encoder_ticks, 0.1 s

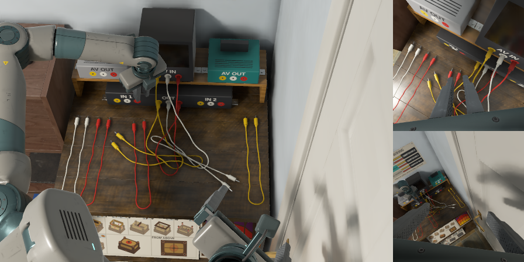R joints 35 137 30 125 -30 63 -126, 304 -221 677, 66 30 -69, 5 -93 -36, 128. L joints 103 53 -112 102 -97 85 -55, 618 411 176, 7 25 -97, 97 -24 1, 20. Torso joints 791. Base. Camera -41 -419 1527, 41 38 -83, 66 -75 -1
2442,3603,2393,3474,1704,2770,610,128,3221,2650,774,3204,940,3016,1417,20,791,0,0,2048

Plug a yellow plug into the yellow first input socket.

2440,3605,2394,3471,1705,2771,609,128,3203,2656,760,3193,951,3022,1541,20,789,0,0,2048
